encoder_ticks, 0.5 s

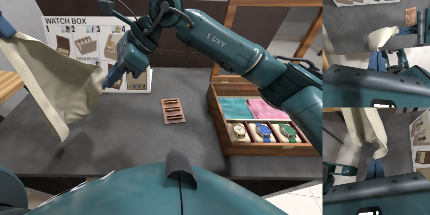R joints 81 5 -65 90 -79 73 -27, 374 170 211, -23 68 -70, 95 32 0, 2. L joints -16 119 57 110 -49 105 34, 321 287 352, 9 -7 -99, -22 -97 5, 2. Torso joints 256. Base. Head 6 49. Camera 107 8 431, 66 7 -75, 10 -100 0
2966,2110,1307,3075,1146,2876,1742,2,1870,3398,2698,3305,1493,3241,2438,2,256,0,0,2048,2113,2603

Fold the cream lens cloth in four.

3021,2122,1298,3105,1140,2916,1828,0,1844,3362,2712,3318,1482,3237,2228,2,256,0,0,2048,2114,2603
